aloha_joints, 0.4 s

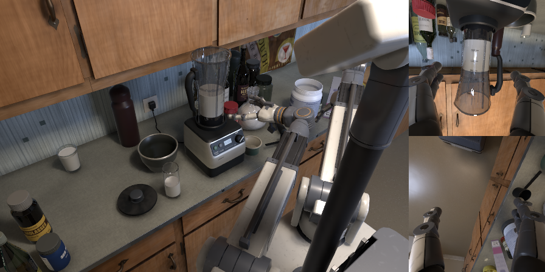R joints 58 113 70 0 -113 -76, 290 -554 234, 0 0 -100, 95 31 0, 126, tips 0 -75 146, 12 74 147, -12 74 147. L joints -65 100 104 -76 -82 -11, 501 -239 326, 95 25 -21, -26 97 -1, 125, tips 0 72 145, 12 -70 146, -12 -71 146. Torso joints 692. Camera -188 416 944, 64 -45 -62, -58 -81 -2
[-1.132, 1.741, 0.104, -1.334, -1.429, -0.190, 0.99, 0.000, 0.072, 0.145, 0.012, -0.070, 0.146, -0.012, -0.071, 0.146, 1.011, 1.972, 0.070, 0.001, -1.973, -1.321, 1.00, 0.000, -0.075, 0.146, 0.012, 0.074, 0.147, -0.012, 0.074, 0.147, 0.692]

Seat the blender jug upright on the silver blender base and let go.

[-1.129, 1.739, 0.104, -1.334, -1.426, -0.188, 0.99, 0.000, 0.072, 0.145, 0.012, -0.071, 0.146, -0.012, -0.071, 0.146, 1.011, 1.972, 0.070, 0.001, -1.973, -1.321, 1.00, 0.000, -0.075, 0.146, 0.012, 0.074, 0.147, -0.012, 0.074, 0.147, 0.692]
